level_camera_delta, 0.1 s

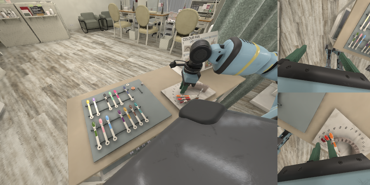R 241 363 361, 2 100 -1, 22 0 98, 24. L -403 186 -25, 0 100 0, 79 0 61, 110. Base. Head -37 47. Camera 486, 0 73 68, 100 0 0

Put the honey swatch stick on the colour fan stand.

R449505479501516500500 L500500500 B500500500
